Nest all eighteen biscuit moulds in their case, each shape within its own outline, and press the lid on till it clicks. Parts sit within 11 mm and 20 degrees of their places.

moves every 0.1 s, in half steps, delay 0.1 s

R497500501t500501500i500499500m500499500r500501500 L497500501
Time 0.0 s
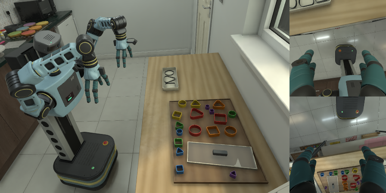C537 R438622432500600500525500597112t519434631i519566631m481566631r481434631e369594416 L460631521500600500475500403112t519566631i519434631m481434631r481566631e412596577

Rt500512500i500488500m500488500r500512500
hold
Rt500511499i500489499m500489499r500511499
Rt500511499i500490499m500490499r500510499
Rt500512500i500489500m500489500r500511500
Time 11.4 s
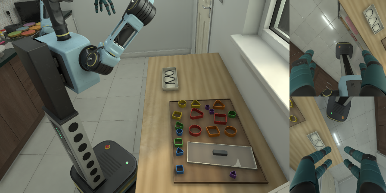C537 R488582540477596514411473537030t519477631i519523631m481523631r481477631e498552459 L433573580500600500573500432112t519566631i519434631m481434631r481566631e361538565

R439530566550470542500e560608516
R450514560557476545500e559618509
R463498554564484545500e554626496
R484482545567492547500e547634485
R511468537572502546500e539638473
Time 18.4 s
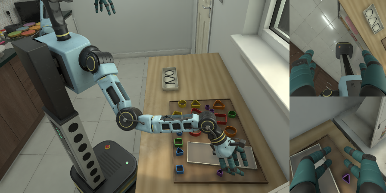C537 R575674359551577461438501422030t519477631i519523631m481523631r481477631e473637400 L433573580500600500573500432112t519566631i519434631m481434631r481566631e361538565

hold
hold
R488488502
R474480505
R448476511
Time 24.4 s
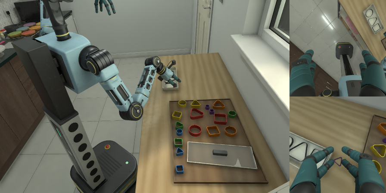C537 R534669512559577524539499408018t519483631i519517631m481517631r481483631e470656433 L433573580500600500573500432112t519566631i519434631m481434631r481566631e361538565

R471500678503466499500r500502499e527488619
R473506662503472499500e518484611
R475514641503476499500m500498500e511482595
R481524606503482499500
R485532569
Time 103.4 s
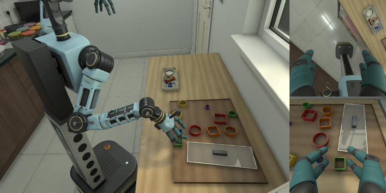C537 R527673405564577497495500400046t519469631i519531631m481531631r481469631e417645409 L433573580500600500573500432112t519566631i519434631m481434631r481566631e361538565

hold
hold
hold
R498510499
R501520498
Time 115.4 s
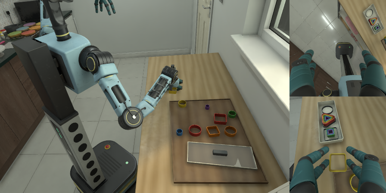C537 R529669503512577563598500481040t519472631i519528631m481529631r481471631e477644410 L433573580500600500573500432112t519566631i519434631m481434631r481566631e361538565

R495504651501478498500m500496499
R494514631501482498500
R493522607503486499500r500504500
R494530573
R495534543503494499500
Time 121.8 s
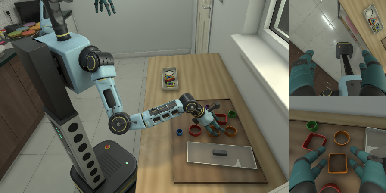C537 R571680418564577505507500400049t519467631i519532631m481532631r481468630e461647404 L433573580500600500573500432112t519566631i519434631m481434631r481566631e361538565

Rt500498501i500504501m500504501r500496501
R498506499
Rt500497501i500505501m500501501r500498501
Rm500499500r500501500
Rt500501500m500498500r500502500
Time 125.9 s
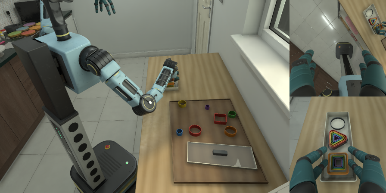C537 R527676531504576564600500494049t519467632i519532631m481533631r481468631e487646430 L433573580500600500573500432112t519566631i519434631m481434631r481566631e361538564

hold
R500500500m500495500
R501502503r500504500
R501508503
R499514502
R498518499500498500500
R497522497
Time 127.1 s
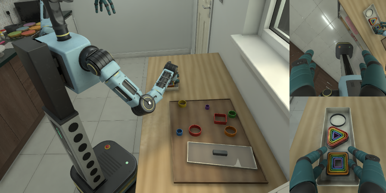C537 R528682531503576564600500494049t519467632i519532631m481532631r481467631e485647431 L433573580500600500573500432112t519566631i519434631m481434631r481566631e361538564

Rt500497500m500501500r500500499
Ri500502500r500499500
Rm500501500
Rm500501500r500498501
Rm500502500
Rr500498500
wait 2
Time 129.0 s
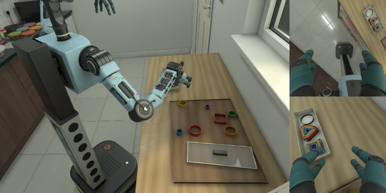C537 R547671502533579552584501446068t519458631i519542631m481542631r481458631e481643414 L433573580500600500573500432112t519566631i519434631m481434631r481566631e361538565

R583500365494588504500
R580498366494588504500
R581500364494588504500
R582500361494588504500e509500510
R584500357496588505500e520494515
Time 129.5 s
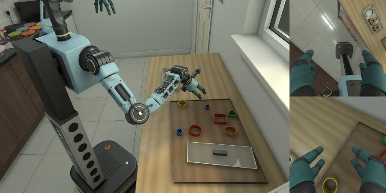C537 R563671478551581528546501411068t519458631i519542631m481543631r481458631e479645413 L433573580500600500573500432112t519566631i519434631m481434631r481566631e361538565

R585500355496584505500e528488516
R582500356498578504500e534484518
R575504369498566504500e534482516
R562508385499554502500
R546512413497538501500
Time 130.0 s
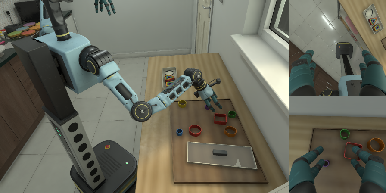C537 R581672448555584496491501400068t519458631i519542631m481543631r481457631e485642416 L433573580500600500573500432112t519566631i519434631m481434631r481566631e361538565

R531516439497526501500
R517514464
R508512481
hold
hold
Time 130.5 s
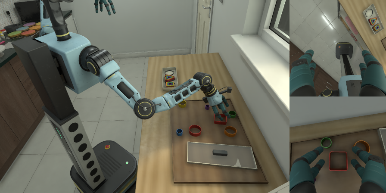C537 R586674438553584488477500403068t519458631i519542631m481543631r481457631e487641418 L433573580500600500573500432112t519566631i519434631m481434631r481566631e361538565

hold
R497498501
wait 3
R496508500501502498500
R496518500
R496528500
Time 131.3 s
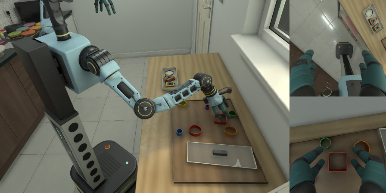C537 R587675438553584487476500403068t519458631i519542631m481543631r481457631e487641418 L433573580500600500573500432112t519566631i519434631m481434631r481566631e361538565

R497534501t500503500i500497500m500496500r500504500
R497530501t500508499i500486499m500486499r500514499
R498524499t500503500i500497500m500497500r500503500
R498514499t500511499i500483498m500483498r500517498
Rt500498500i500504500m500504500r500496500
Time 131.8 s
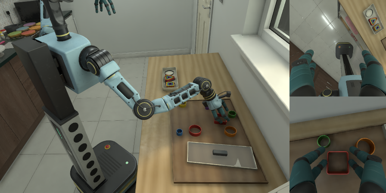C537 R587681438553584487476500403055t519463631i519535631m481536631r481464631e486642419 L433573580500600500573500432112t519566631i519434631m481434631r481566631e361538565

hold
Rt500497501i500506501m500501501r500499501
R498500499i500502500
Rt500502500m500498500r500502500
R496498500
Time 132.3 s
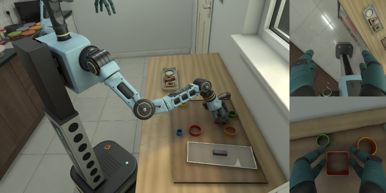C537 R587682438553584487476500403057t519463632i519536631m481538631r481462631e486643419 L434573580500600500573500432112t519566631i519434631m481434631r481566631e361538565

hold
Rr500502500
Rm500498500
hold
hold
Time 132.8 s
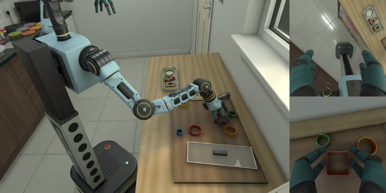C537 R587682438553584487476500403056t519464631i519536631m481537631r481463631e485643419 L433573580500600500573500432112t519566631i519434631m481434631r481566631e361538565

R498480499r500502500
R495462502m500498500
R488440514500494500500e506488490
R477428536500486500500m500497500r500503500e503488486
R456436571500472500500e495496485
R436452604500456500500
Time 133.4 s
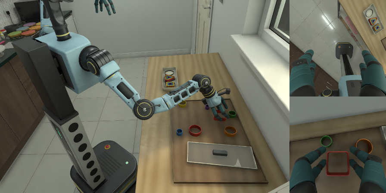C537 R585674441554584489479500402056t519464631i519536631m481537631r481463631e486641417 L433573580500600500573500432112t519566631i519434631m481434631r481566631e361538565

R421472626500440500500
R415486636500428500500
R414494638500422500500r500503500e482508491
R415498634501420503500m500497500e490502492
R419500631501420503500e498498495
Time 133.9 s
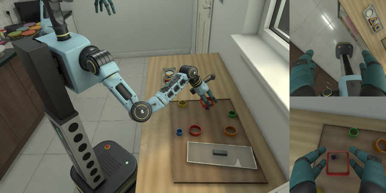C537 R570669466554583511520499402056t519464631i519536631m481537631r481463631e481644415 L433573580500600500573500432112t519566631i519434631m481434631r481566631e361538565

R418500627501420503500m500496500e504496500
R419498625502418501500
R419498625502418501500
R419498625502418501500r500504499
R417498626502418501500
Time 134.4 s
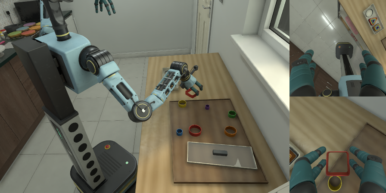C537 R556669488543584534563499423056t519464631i519536631m481536631r481463631e483643415 L433573580500600500573500432112t519566631i519434631m481434631r481566631e361538565

R415498630502418501500
R411498634502420501500r500504500
R412502633502426501500m500496500
R414506627502432501500
R424514612502444501500
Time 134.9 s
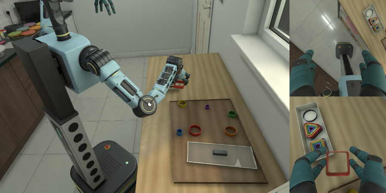C537 R538670516517584551595499469056t519464631i519536631m481537631r481463631e489643427 L433573580500600500573500432112t519566631i519434631m481434631r481566631e361538565

R436522593502456501500
R455530564502472501500
R472534538502484501500
R486528518r500505500
R493518506
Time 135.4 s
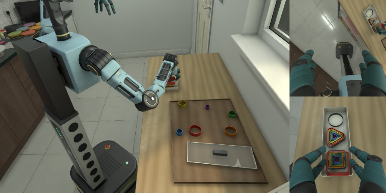C537 R528674531504584554600500492056t519464631i519536631m481537631r481463631e490645435 L433573580500600500573500432112t519566631i519434631m481434631r481566631e361538564

Rm500495500
hold
hold
hold
R498500499501498498500
R497504501
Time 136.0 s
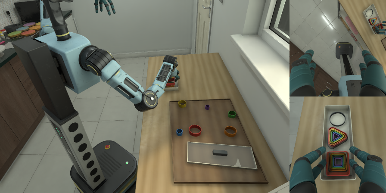C537 R528676532503584554600500493056t519464631i519536631m481536631r481464631e489645436 L433573580500600500573500432112t519566631i519434631m481434631r481566631e361538565

R498508499
R498512499m500495499
R498516499
R498518499
R498518499
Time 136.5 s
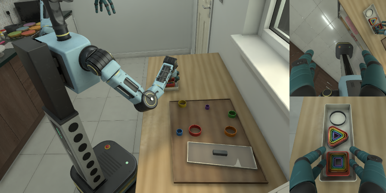C537 R528678532503584555600500494056t519464631i519536631m481536631r481464631e489646436 L433573580500600500573500432112t519566631i519434631m481434631r481566631e361538565

R498516499
R498514499
R498510499t500496500i500503500m500499500r500502500
R498506499r500501500
Rm500499500
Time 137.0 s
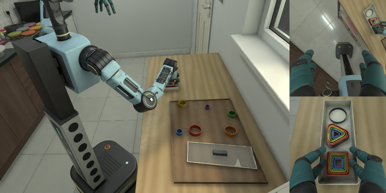C537 R528682532503584555600500494059t519462631i519537631m481537631r481463631e488647436 L433573580500600500573500432112t519566631i519434631m481434631r481566631e361538565

Rm500499500r500500499
Rm500501500
Rr500499500
hold
Rm500501500r500499500
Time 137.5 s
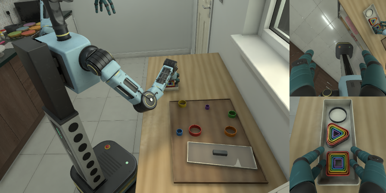C537 R528682532504584555600500494062t519461631i519539631m481538631r481462631e488647436 L433573580500600500573500432112t519566631i519434631m481434631r481566631e361538565

Rm500502500r500499500
hold
Rr500499500
R498496499
R499482497
R502464496
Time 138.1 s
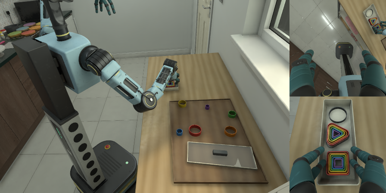C537 R527682532503584555600500494062t519461631i519539631m481539631r481461631e488647436 L433573580500600500573500432112t519566631i519434631m481434631r481566631e361538565

R513448479500506500500
R527440459500512500500
R550448425503526499500
R570464397504538500500t500506500i500494500m500494500r500506500
R585480375507552499500t500512500i500488500m500488500r500512500
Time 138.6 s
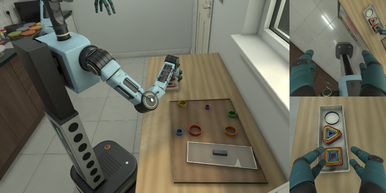C537 R534672522510583555599500483060t519462631i519538631m481539631r481462631e489644429 L433573580500600500573500432112t519566631i519434631m481434631r481566631e361538565

R594490363508560497500t500512500i500488500m500488500r500512500
R598494359508566497500t500504500i500496500m500496500r500504500
R599496357506568496500t500509498i500486497m500485497r500515497
R597498356506570496500t500504500i500496500m500495500r500505500
R597498358505570493500t500512497i500483495m500482495r500517495
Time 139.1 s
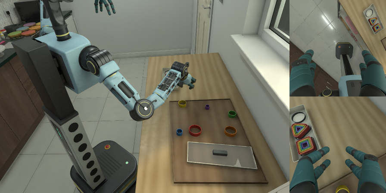C537 R554671496533580550583501444030t519476630i519523630m481522630r481478630e483643415 L433573580500600500573500432112t519566631i519434631m481434631r481566631e361538565

R592500363505566493500t500499501i500501501m500500501r500500501e475500471
R585502370503558493500t500498501i500503501m500504501r500496501e483498478
R574506386502548494500
R563508403502538496500
R547514426500528496500
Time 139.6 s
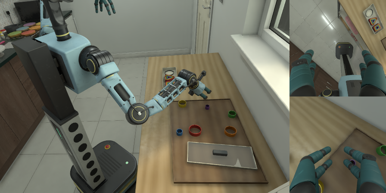C537 R570671474551577538559501419030t519476631i519523630m481523631r481477631e479643411 L433573580500600500573500432112t519566631i519434631m481434631r481566631e361538565

R532518448499518497500
R516516470
R506510485
hold
hold
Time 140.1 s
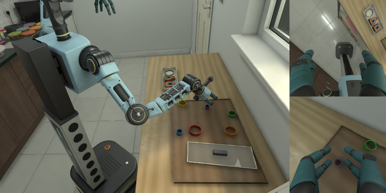C537 R576674465555577533551500414031t519476631i519523631m481524631r481476631e479643410 L433573580500600500573500432112t519566631i519434631m481434631r481566631e361538565

hold
hold
R497508501
R497518501
R497530501
R498534499t500503500i500497500m500496500r500504500
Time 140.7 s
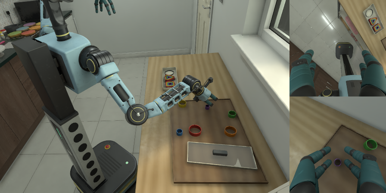C537 R576677465555577532551500414031t519476631i519523631m481524631r481476631e478644411 L433573580500600500573500432112t519566631i519434631m481434631r481566631e361538565

R498532499t500509498i500488497m500488497r500512497
R498526499t500503500i500497500m500497500r500503500
Rt500510497i500486496m500485496r500514496
Rt500498501i500503502m500503502r500497502
Rt500497501r500497502
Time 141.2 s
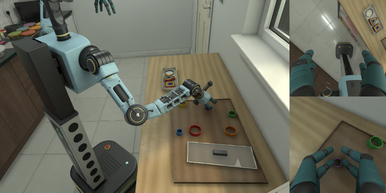C537 R576681465555577533551500414013t519485630i519514629m481517630r481483630e477645412 L433573580500600500573500432112t519566631i519434631m481434631r481566631e361538565

Rt500497501i500504502m500501501r500498501
R498500499t500504499i500495499m500494498r500506498
Rt500509497i500487495m500487495r500513495
Rt500499500i500501500m500499500r500501500
Rt500497502
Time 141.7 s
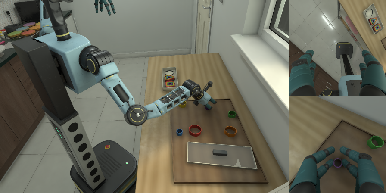C537 R576682465555577532551500414007t519487629i519510628m481517630r481482630e477645412 L433573580500600500573500432112t519566631i519434631m481434631r481566631e361538565

Rr500500501
hold
hold
hold
Rr500502500
R498488499
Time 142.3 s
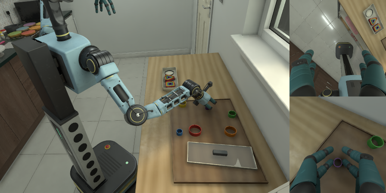C537 R576682465555577532551500414019t519483632i519517631m481519631r481481632e477645412 L433573580500600500573500432112t519566631i519434631m481434631r481566631e361538565

R498470499m500498500
R493448512
R484430534501496498500r500502499e516488498
R471430572501490498500e523490507
R454446613500482500500m500498499
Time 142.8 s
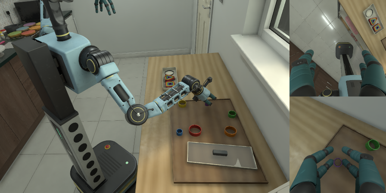C537 R574673469555576533552500415019t519483632i519517631m481519632r481482631e479643412 L433573580500600500573500432112t519566631i519434631m481434631r481566631e361538565

R441466645500476500500m500497499
R432482662500470500500r500502499
R429490670500466500500
R427494673502464501500
R427496675502462501500
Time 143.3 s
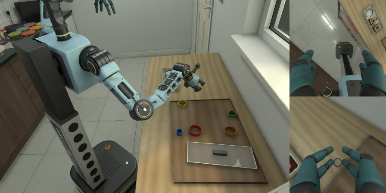C537 R562669499548577542567499426019t519483632i519517631m481518631r481482631e484645422 L433573580500600500573500432112t519566631i519434631m481434631r481566631e361538564

R427496675502460501500m500497499
R427496675502460501500
R427496675502458501500e522498606
R427496675503460499500
R425496675503460499500m500497499r500503500
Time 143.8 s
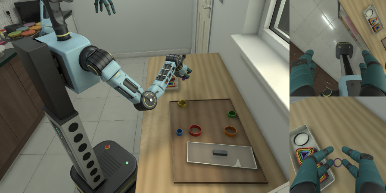C537 R549669530536577552582500443019t519483632i519517631m481518631r481482631e488647438 L433573580500600500573500432112t519566631i519434631m481434631r481566631e361538564

R426498673503464499500
R427500669502466501500r500503499
R433508654500472500500
R441516634501478498500r500504499
R455528600501484498500
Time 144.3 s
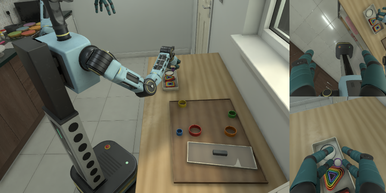C537 R535670565523577559593500464019t519483632i519517631m481518631r481482631e488643465 L433573580500600500573500432112t519566631i519434631m481434631r481566631e361538564

R469536565
R482536534503494499500
R492526514r500504499
hold
R497506501
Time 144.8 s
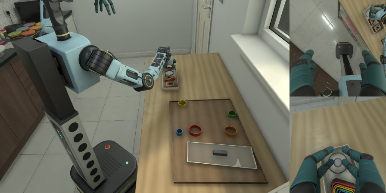C537 R531676574521577561595500468019t519483632i519517631m481518631r481482631e486641472 L433573580500600500573500432112t519566631i519434631m481434631r481566631e361538564

hold
hold
Rr500504498
hold
R499498497
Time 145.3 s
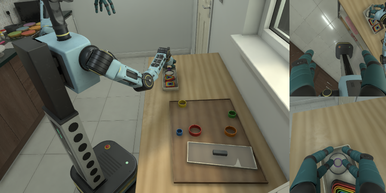C537 R531677574521576561595500468019t519483632i519517631m481518631r481482631e485642472 L433573580500600500573500432112t519566631i519434631m481434631r481566631e361538564

hold
Rm500496499
Rr500503499
hold
R499500497
R501502498
R501506498
R499508497
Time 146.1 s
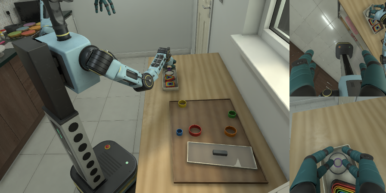C537 R531677574521576561595500468019t519483632i519517631m481518631r481482631e485642472 L433573580500600500573500432112t519566631i519434631m481434631r481566631e361538564

R499514497
R499518497r500503500
R499522497
R499522497m500496499
R499518497
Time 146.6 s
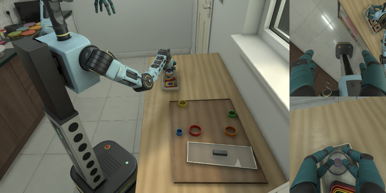C537 R531680574520576561595500468019t519483632i519517631m481518631r481482631e485642472 L433573580500600500573500432112t519566631i519434631m481434631r481566631e361538564

R499514497t500495499i500505500m500501499r500499499
Rm500502499r500498499
Rt500496500m500503499r500497499
hold
Rm500503500r500498500
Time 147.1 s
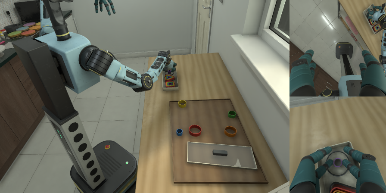C537 R531683574521576561595500468028t519478631i519522631m481520630r481480631e484643472 L433573580500600500573500432112t519566631i519434631m481434631r481566631e361538564

Rm500502501
Rr500499501
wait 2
R498480499
R500462496
R507442477500504500500
R515434452500508500500e522500461
